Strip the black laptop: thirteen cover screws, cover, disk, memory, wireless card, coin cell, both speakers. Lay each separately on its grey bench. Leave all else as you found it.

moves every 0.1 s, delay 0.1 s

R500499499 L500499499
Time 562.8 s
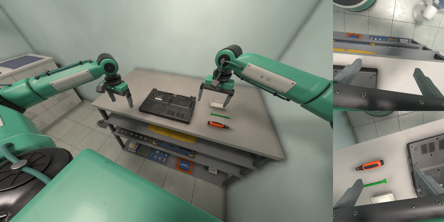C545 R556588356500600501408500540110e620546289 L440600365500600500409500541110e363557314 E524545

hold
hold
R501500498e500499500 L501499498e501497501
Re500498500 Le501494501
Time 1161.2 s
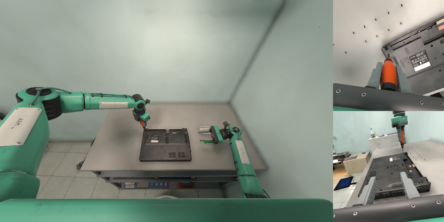C546 R555656349401512499499499600050e595647257 L460658370500600500578500437026e391563321 E500546

L500504499500453500500e503505501
L499504499500441499500e502502501
L499504499500439499500
L500504499500438500500
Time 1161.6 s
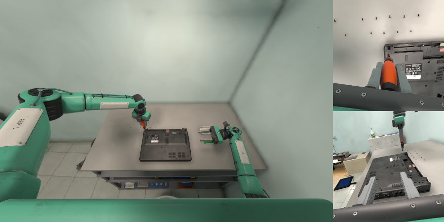C546 R555657349401512499499499600050e595647258 L460658371500600499600500500026e391563321 E500546

L500504499500439500500e500506499
L500504498501439500500e501504500
L500504498501438500500e501506500
L500504499500438500500e500507499
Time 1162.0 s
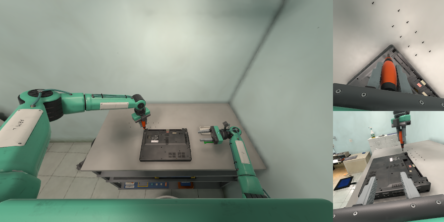C546 R555657349401512499499499600050e595647258 L460658371499600500563501578026e391564321 E500546

L500504499500438499500e501506500
L500504499501438499500e499504499
L500504499501438499500e498506498
L500504499501439499500e501507500
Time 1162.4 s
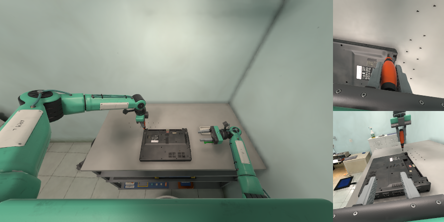C546 R555657349401512499499499600050e595647258 L460658370499600499478500598026e390565321 E500546

L500504499501439499500e501506500
L500504499501438500500e500507499
L500504499500438499500e500508499
L500504500501438499500e500507499
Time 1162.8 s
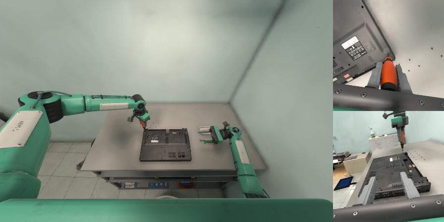C546 R555657349401512499499499600050e595647258 L460658370499600499411500545026e390567320 E500546

L500504499501438499500e500508499
L500504499501438500500e500507499
L500504499501438499500e500507499
L499504500501438499500e500507499
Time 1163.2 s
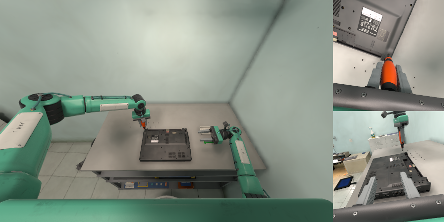C546 R555657349401512499499499600050e595647258 L460658370499600499409499458026e390568320 E500546

L499504500501438499500e500508499
L499504499501439500500e500508499
L500504499501438500500e501509499
L499504499501438500500e499507498
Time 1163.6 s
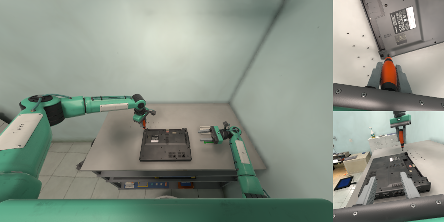C546 R555656349401512499499499600050e595647258 L460658370499600499476499403026e389570319 E500546

L499504499501443499500e500507499
L499501499501463499500
L499498499500485500500
L500497499500496500500
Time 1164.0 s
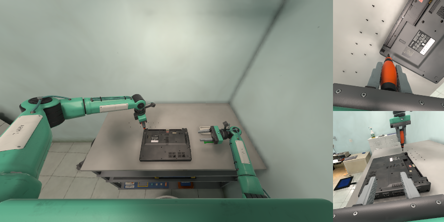C546 R555656349401512499499500600050e595647257 L460658370500600500540500408026e389571318 E500546

L500497499
hold
hold
L500499499500525500500
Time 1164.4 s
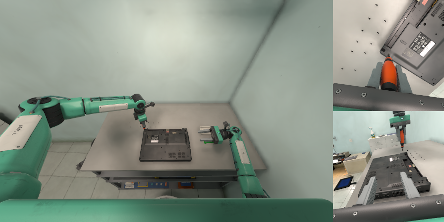C546 R555656349401512499499500600050e595647257 L460657370500600500541500409026e388570318 E500546

L500499499500550500500e503497502
L500499499500559500500
L500499499500560500500e504496503
L500500499500559500500
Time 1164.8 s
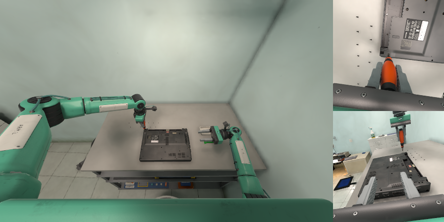C546 R555657349401512499499499600050e595647257 L460658370500600500473500404026e389569319 E500546

L500499499500559500500e501496501
L499499499500560500500
L499499499500560500500e501496501
L499499499500560500500
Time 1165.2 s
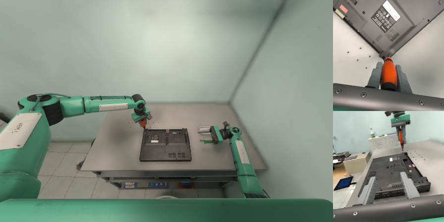C546 R555657349401512499499500600050e595647257 L460658370500600500408500460026e389568319 E500546

L500498499500561500500e504496503
L500499499500560500500
L500499499500560500500e503497502
L499499498500560500500
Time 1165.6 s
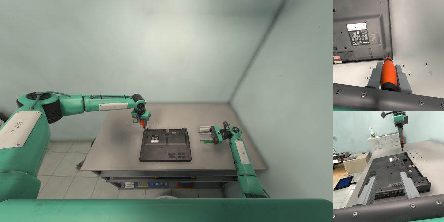C546 R555657349401512499499500600050e595647257 L460658370500600500412500547026e390566320 E500546

L500498499500559500500
L500499499500560500500e503497502
L500499499500560500500
L500499499501561500500
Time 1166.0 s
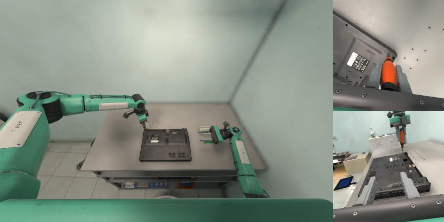C546 R555656349401512499499500600050e595647257 L460657370500600499481501598026e390565320 E500546

L500499499501561500500e503498502
L499499499500560500500
L500498500500560500500e502498501
L500500499500560500500
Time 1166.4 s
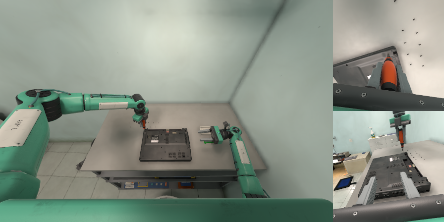C546 R555656349401512499499499600050e595647257 L459657370500600499565501576026e390564320 E500546

L500499499500560500500e502498501
L500499499500560500500
L500498499500560500500e503498502
L500500498500560500500
